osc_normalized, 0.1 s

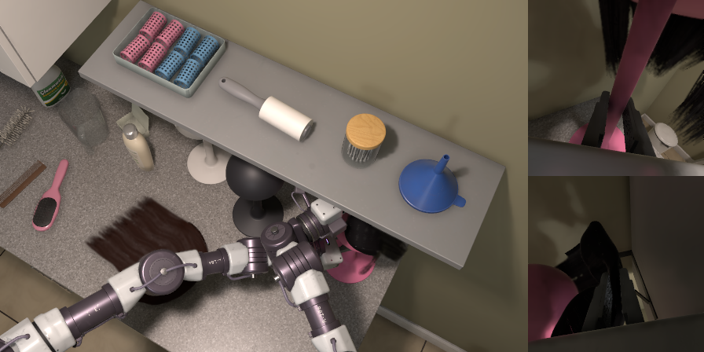R 761 -248 419, 88 -47 6, -3 6 100, 14. L 757 -281 160, 71 -66 -24, -68 -73 0, 22. Camera 242 -297 1473, 37 22 -90, 50 -87 -1

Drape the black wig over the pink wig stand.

[-0.013, 0.057, -0.018, 0.057, 0.013, 0.001, 0.84, 0.000, 0.000, 0.000, 0.000, 0.000, 0.000, 0.77]
